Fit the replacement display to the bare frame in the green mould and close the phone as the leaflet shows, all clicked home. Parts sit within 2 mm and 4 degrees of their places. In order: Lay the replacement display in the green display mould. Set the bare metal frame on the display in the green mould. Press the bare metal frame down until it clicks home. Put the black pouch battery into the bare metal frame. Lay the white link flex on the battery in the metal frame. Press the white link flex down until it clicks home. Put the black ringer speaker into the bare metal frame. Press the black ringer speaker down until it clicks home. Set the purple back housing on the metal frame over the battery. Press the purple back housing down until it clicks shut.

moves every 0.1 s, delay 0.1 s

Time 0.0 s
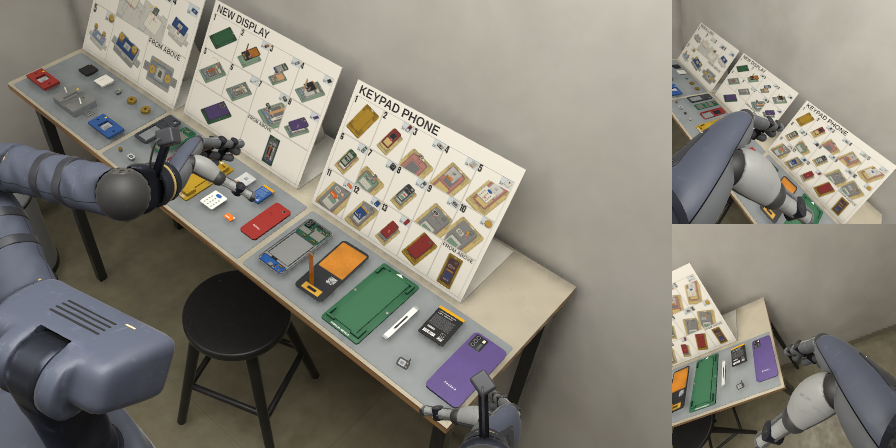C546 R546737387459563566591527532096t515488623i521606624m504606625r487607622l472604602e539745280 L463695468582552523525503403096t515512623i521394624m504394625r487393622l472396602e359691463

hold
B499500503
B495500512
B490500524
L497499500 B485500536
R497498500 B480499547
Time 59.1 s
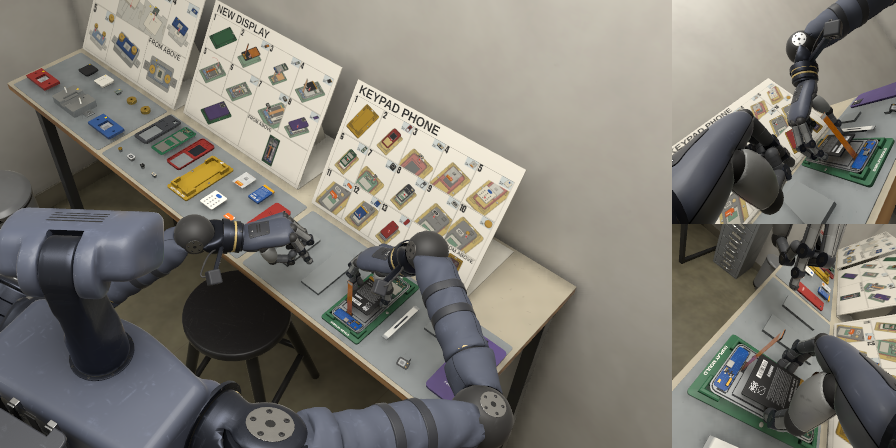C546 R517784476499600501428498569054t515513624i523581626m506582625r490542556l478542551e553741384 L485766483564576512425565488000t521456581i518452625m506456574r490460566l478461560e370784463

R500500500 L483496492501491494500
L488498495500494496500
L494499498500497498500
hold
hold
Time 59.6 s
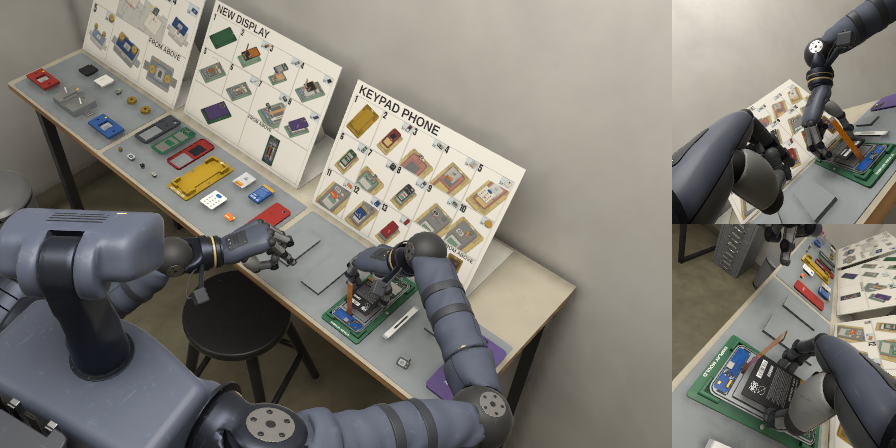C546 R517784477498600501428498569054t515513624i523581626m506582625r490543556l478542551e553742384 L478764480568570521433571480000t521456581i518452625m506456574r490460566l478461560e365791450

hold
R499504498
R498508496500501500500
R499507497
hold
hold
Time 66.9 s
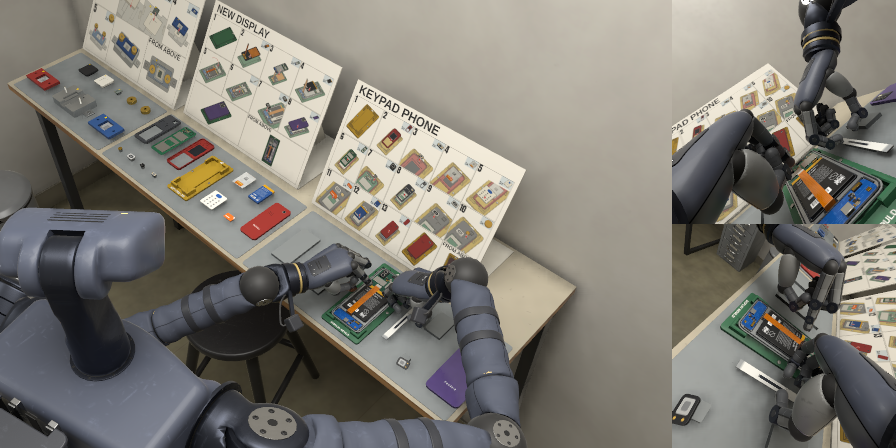C546 R534790466499600502428498569007t518531607i518563608m506543574r490540566l478539560e556741373 L514781480566571526434571474000t521456581i518452625m506456574r490460566l478461560e393791450

R500507500502500502500 L473494480
R500506500 L476495483
R500505499 L482496488
R500503500 L491498494
hold
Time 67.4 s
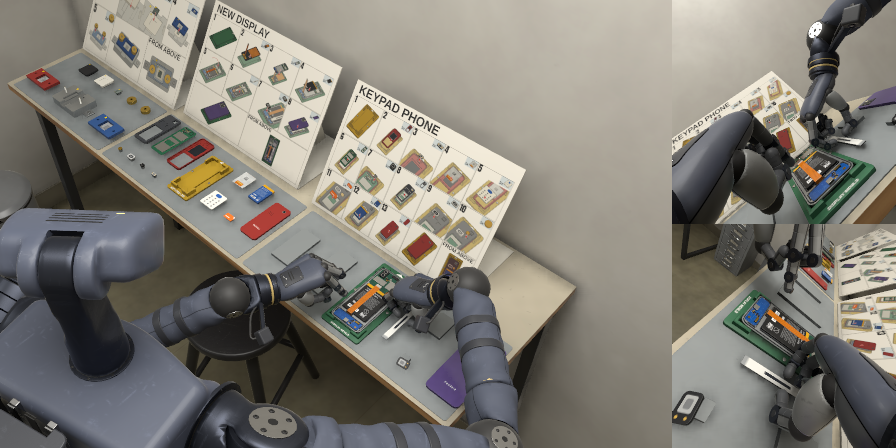C546 R534794466496600504428495569007t518531607i518563608m506543574r490540566l478539560e555744372 L502778472566571526434571474000t521456581i518452625m506456574r490460566l478461560e383795445

L500500500
R500500500
Rt500504500i500496500
Rt500505500i500495500
Ri500495500
hold
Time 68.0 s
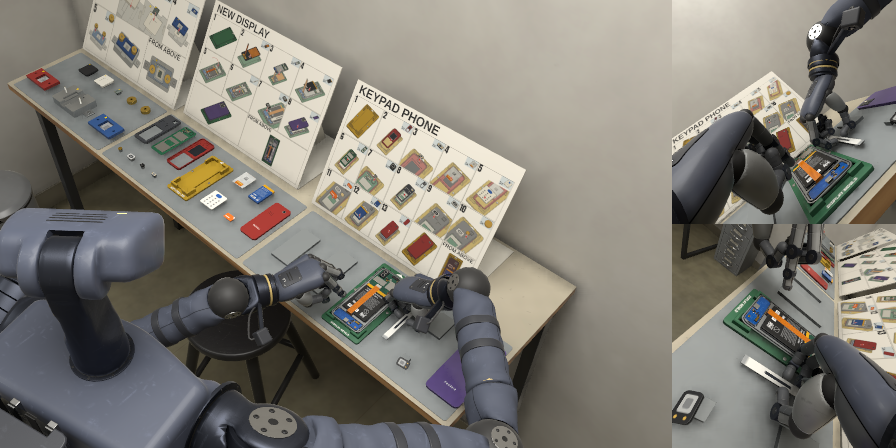C546 R534794466496600504428495569001t518535607i518559608m506543574r490540566l478539560e555744372 L502778472566571526434571474000t521456581i518452625m506456574r490460566l478461560e382795445

Rt500498499i500499499
Rt500499499i500498499m500500498r500500498l501500498
Rt500500499m500500497r500500497l501500497
Ri500498499m500500497r500500497
R499500501t500502499i500498499m500500497r500501498l500500498
R499499501r500501498l500501498
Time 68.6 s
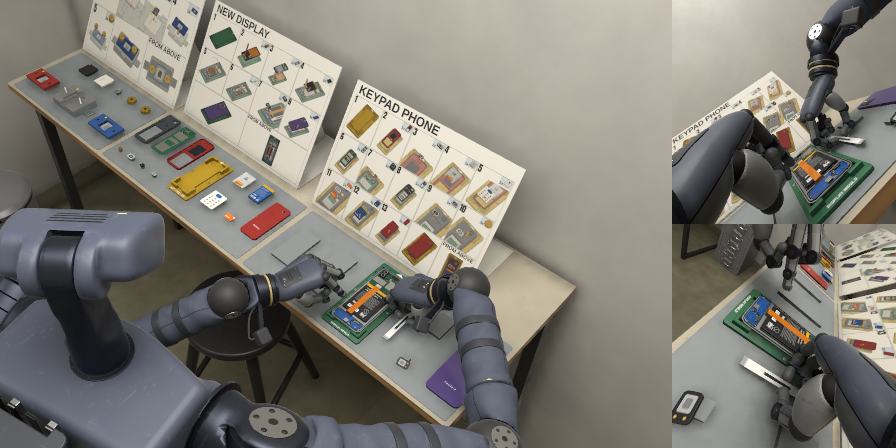C546 R534794466496600504428495569001t517534606i518557607m506544571r490540563l479539557e555744372 L502778472566571526434571474000t521456581i518452625m506456574r490460566l478461560e382795445

Ri500498500
Rm500500499
hold
R500499500
Ri500498499
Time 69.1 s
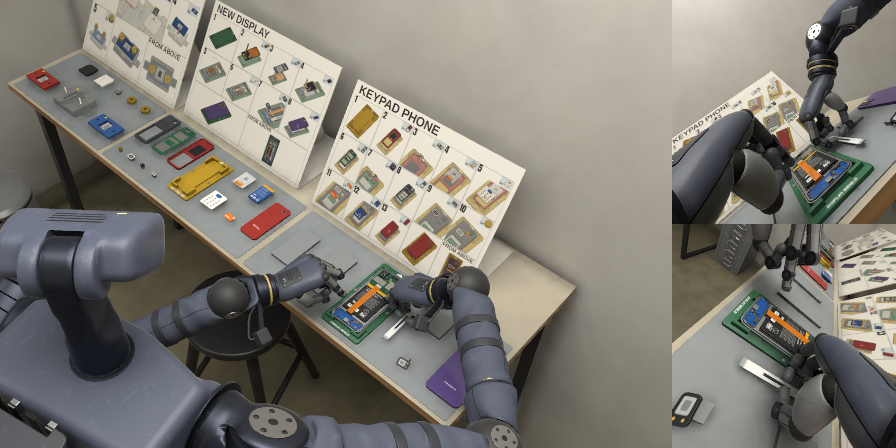C546 R534794467496600504428495569000t517535605i519556608m506544569r490541561l479540555e555744372 L502778472566571526434571474000t521456581i518452625m506456574r490460566l478461560e382795445

R500499500t500502500
hold
R500498500
R500496500
R499491500
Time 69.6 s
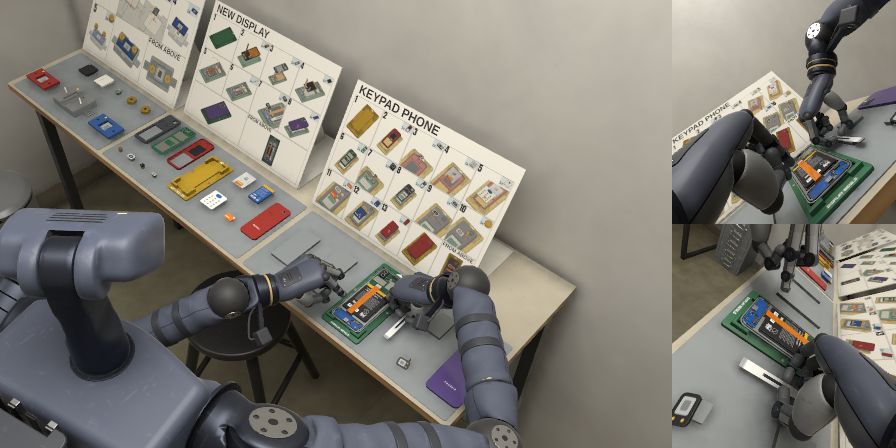C546 R534793467496600504428495569000t517536606i519556607m506544569r490541561l479540555e555744372 L502778472566571526434571474000t521456581i518452625m506456574r490460566l478461560e382795445

R497487501 L501500499
R490489505499500499500 L507502497
R481494510 L513504495
R476498513499500499500 L516505494
R477500513499500499500 L517505493
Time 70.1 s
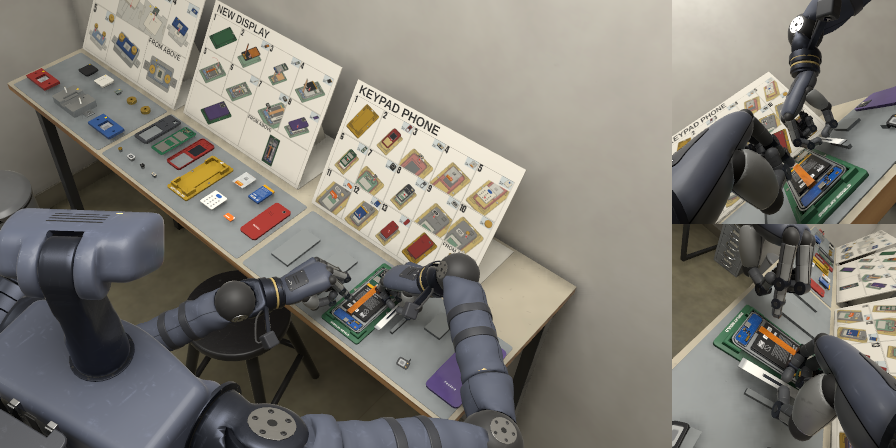C546 R528788470497600503428496569000t517536606i519556607m506543569r490541561l479540555e555742375 L506779470566571526434571474000t521456581i518452625m506456574r490460566l478461560e385795443

R480502511499500499500 L516504493
R486503508 L514503494
R493502504e499498505 L508502497
R498501501
hold
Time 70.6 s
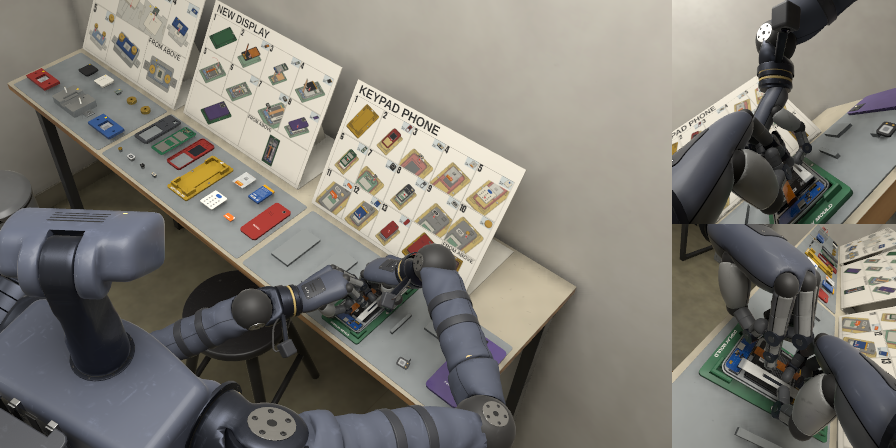C546 R521789474498600501428498569000t517536606i519556607m506543569r490541561l479540555e553743381 L513781468566571526434571474000t521456581i518452625m506456574r490460566l478461560e392796440

hold
R500500500500501500500 L503506500
R500501500500502500500 L505512500
R500502500500502500500 L504512500
R500501500500502499500 L502509500500499499500
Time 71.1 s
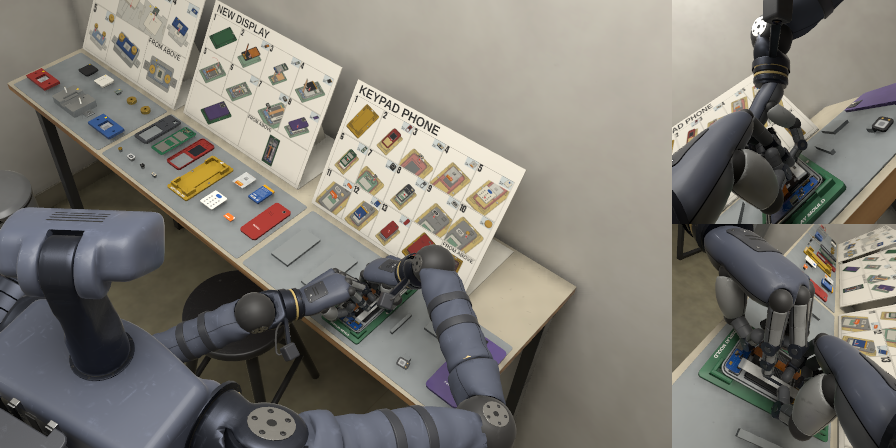C546 R521790474498600501429498570000t517536606i519556607m506543569r490541561l479540555e553743381 L514784468566571526434571474000t521456581i518452625m506456574r490460566l478461560e392796439

R500501500 L500506500
R500502500500501500500 L499505500500500500500
L500504500
L500502500i499500500
Li499501500
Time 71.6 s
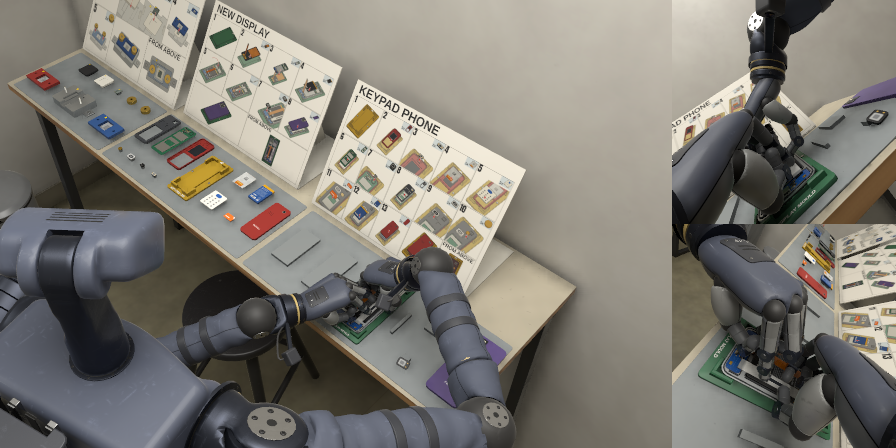C546 R521791474499600501430498572000t517536606i519556607m506543569r490541561l479540555e553743380 L515787468566570526435571474000t521456581i518452625m506456574r490460566l478461560e392797437

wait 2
Li500502499
Rt501500500i500499500
Rt500495500i499506500m500500502r500500502l500500502 Li500503499
Rt500490501i499513500m500499504r500499503 Li500504499
Rt499489501i498514500r500498503
Rt500491501m500500502r500500502l500500502 Li500502499
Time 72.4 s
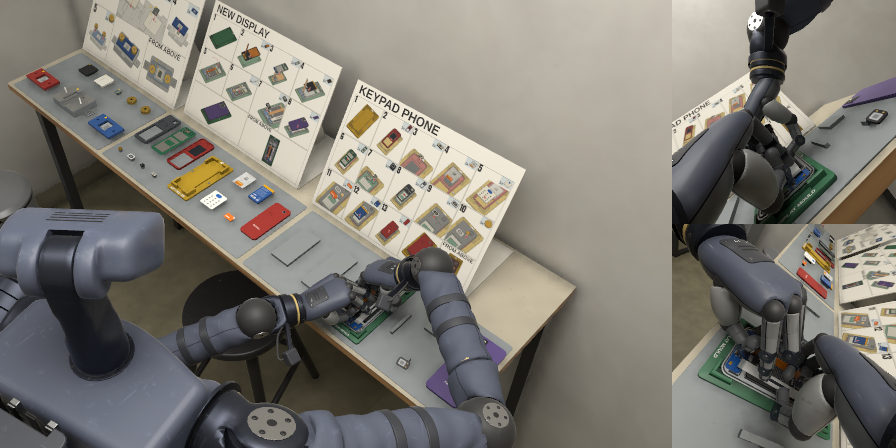C546 R521791474499600501430498572006t517531606i518562608m506543571r490541563l479540557e553743380 L514787468566570526435571474000t521456581i517452625m506456574r490460566l478461560e392797437

Rt500496500m500501502r500500502
hold
Rl500499501 Li500501500
hold
Li500499500
Rl501500500 Li500501500
R500499500 Li499500500
R500494499
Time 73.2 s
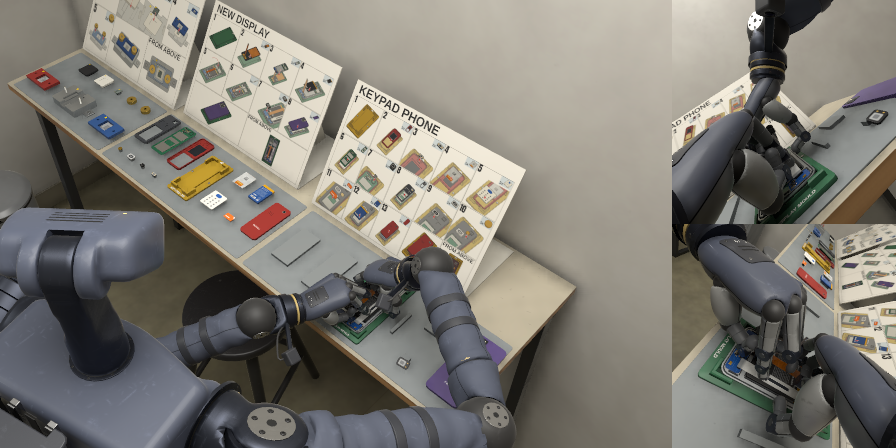C546 R521790474499600501430498572019t517523607i517571608m506544574r490540566l478539560e553743380 L514787468566570526435571474000t521456581i517453624m506456574r490460566l478461560e392797437

R500486498 Li500501500
R503486490500499500500
R509494476500496500500
R514501464499494500500 L501499500
R516504459499493500500 L501494500
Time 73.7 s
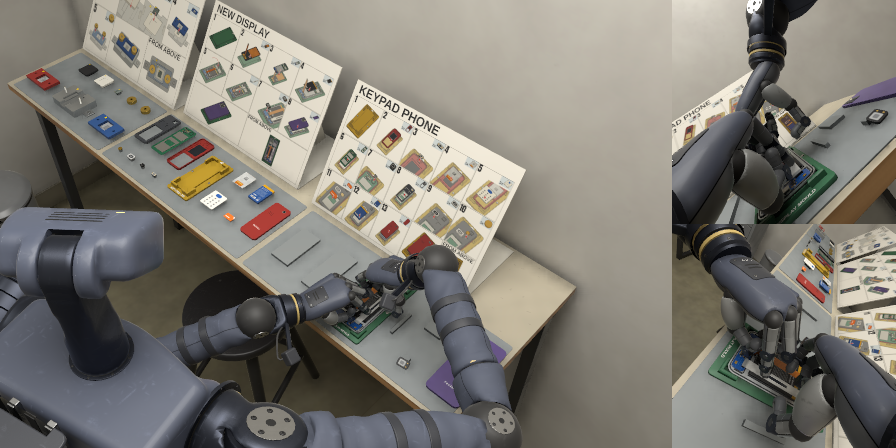C546 R523786469499600502429498570019t517523607i517571608m506544574r490540566l479539560e555741375 L514787468566570526435571474000t521456581i517452625m506456574r490460566l478461560e392797437

R516506456499493499500 L502492505
R516509452499492499500i501492500 L503493518
R514512452499490499500i502485500 L504494529
R509508466502490500500 L509495518i500499500m502498503
R506503482i500499500 L507497508m501499501
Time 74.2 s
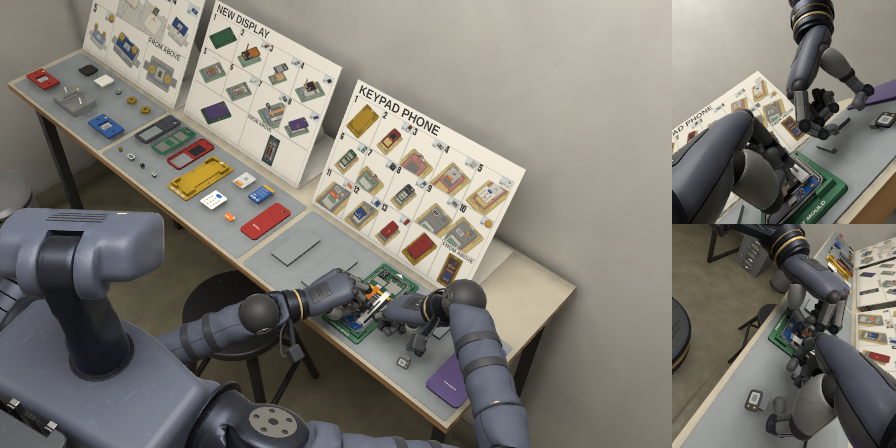C546 R531788447500600499422501563019t517523607i517571608m506544574r490540566l479539560e558738357 L517785470566570528434571476000t521456581i517453624m506457574r490460566l478461560e394796439

R502501493 L503498503
Ri500502500 Li500501500
Li500502500
R500500500 L500500500i500501500
R499499504t500505500i500495500 L497499498i500499500
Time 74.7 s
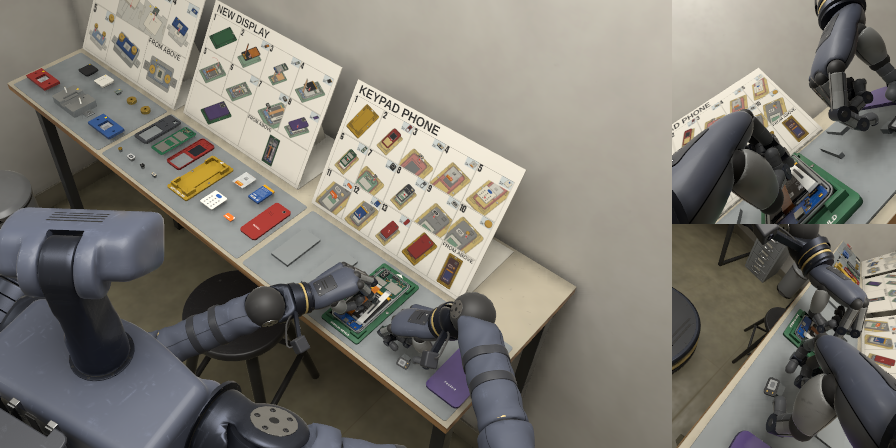C546 R533789443500600500419500559019t517523607i517570608m506544574r490540566l479539560e558737353 L518784472566570526435571474000t521456581i517453624m507456575r490460566l478461560e396794441

R497496512501501500500 L490496496
R494495523501502500500e501500520 L488495496
R492497533500504501500t500500499i500499499r500500499 L493497498i500498501
R491500538500504501500t500500499i500499499m500500497r500500498l500500498 Li500498501
R491502539501504501500t500499500i500499500m499500500r500501500l500499500
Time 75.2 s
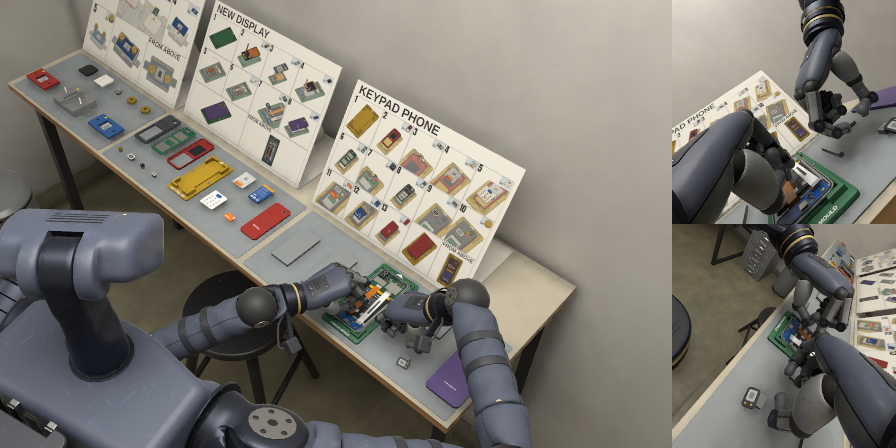C546 R530787452499600500421499562012t517528607i517566608m506544574r490540566l479539560e558738361 L515782470566570526435571474000t521456581i518454624m507456575r490460566l478461560e394796441

R491501539502505500500t500500499i500498500m500500499r500500499l500500499
R490500539501505500500t500501500i500500501m500500502r500500501l500500501
R491499535501504501500t500502500i500499500m501500500r499500500l500501500
R493500527501503501500i500501500m500500501r500500501l500500501
R496500516
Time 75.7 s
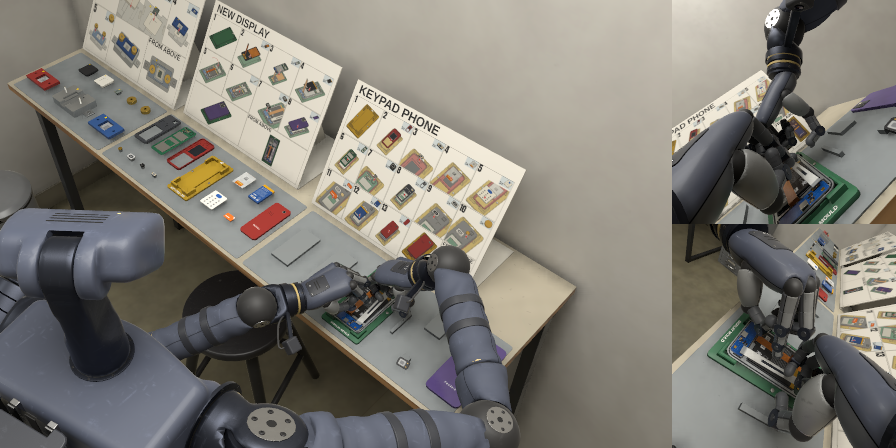C546 R525788473497600502426497568011t517528606i518565608m506543574r490540565l479539559e554742380 L515782470566570526435571474000t521456581i518452625m507456575r490460566l478461560e394795441

R498500506
R500500501
hold
hold
R500503500
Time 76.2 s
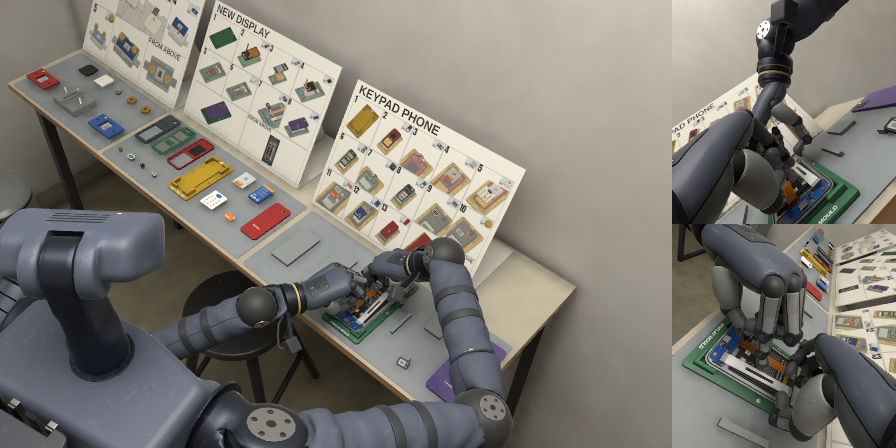C546 R524788477497600502427496569010t517529606i518565608m506543574r490540566l478539560e553743384 L515782470566570526435571474000t521456581i518452625m507456575r490460566l478461560e394795441

R500506500
R500506501
R500505501
R500503500
hold
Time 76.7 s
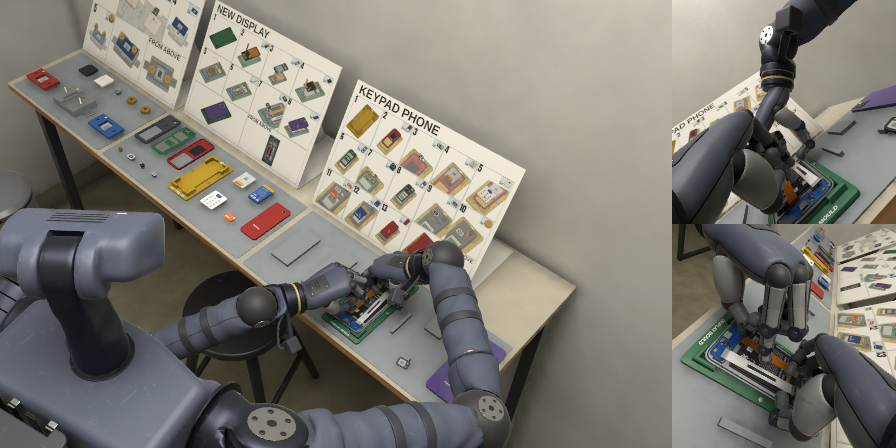C546 R525791478497600502427496569010t517529606i518565608m506543574r490540566l478539560e552744384 L515782470566570526435571474000t521456581i518452625m507456575r490460566l478461560e394795441

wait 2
Rt500504500i500495500
hold
Ri501495500
Rt500502500
Rt500498500i500499500
